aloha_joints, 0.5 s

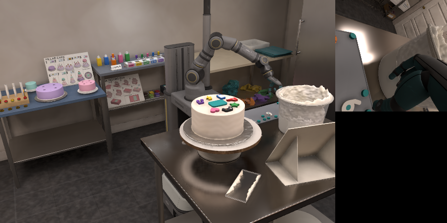R joints -37 23 20 100 -55 38 59, 400 368 136, 9 -17 -98, 86 50 0, 30, tips 13 10 105, 13 69 105, 6 36 62. Torso joints 592. Base. Camera 1787 -978 895, -83 37 -42, 43 90 -4
[-0.653, 0.408, 0.357, 1.753, -0.955, 0.668, 1.029, 0.37, 0.013, 0.010, 0.105, 0.013, 0.069, 0.105, 0.006, 0.036, 0.062, 0.592, 0.000, 0.000, 0.000]

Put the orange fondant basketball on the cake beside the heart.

[-0.909, 0.843, 0.337, 1.270, -1.060, 0.805, 1.115, 0.38, 0.013, 0.010, 0.105, 0.013, 0.069, 0.105, 0.006, 0.036, 0.063, 0.592, 0.000, 0.000, 0.000]
